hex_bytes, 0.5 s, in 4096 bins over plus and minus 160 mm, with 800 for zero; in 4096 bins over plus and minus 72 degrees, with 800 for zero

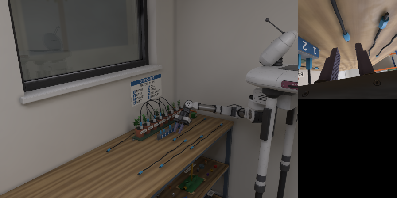R 184 745 1660, -43 71 -56, 79 1 -61, 29. Base. Camera 1660, -1 28 96, 100 3 0

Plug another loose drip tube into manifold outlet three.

8407FFA0E80C7FE80BBD4800800800
